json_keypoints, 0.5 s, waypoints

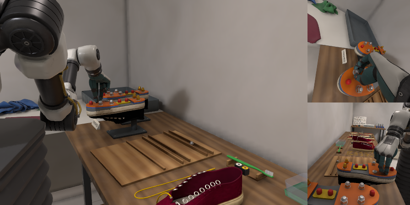R 615 -217 169, 0 1 -100, 97 -23 0, 8, tips 14 34 124, 25 58 126, 6 56 125, -9 40 59, -21 40 53. Base. Camera -496 -360 418, 97 -9 -24, -10 -100 -1
{"arm": {"points": [615.0, -217.8, 289.2, 601.7, -213.4, 169.2, 628.7, -219.7, 169.2], "thumb": [13.6, 34.0, 124.2], "index": [25.3, 57.6, 126.1], "middle": [5.8, 55.8, 124.6], "ring": [-9.5, 39.8, 58.7], "little": [-21.1, 39.6, 53.2]}, "base": [0.0, 0.0, 0.000]}

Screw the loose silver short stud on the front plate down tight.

{"arm": {"points": [616.8, -216.8, 289.5, 614.8, -206.5, 169.6, 619.1, -226.0, 169.5], "thumb": [18.6, 56.7, 115.3], "index": [21.8, 44.5, 121.1], "middle": [5.4, 47.0, 119.9], "ring": [-10.4, 41.5, 56.4], "little": [-21.0, 40.5, 51.9]}}
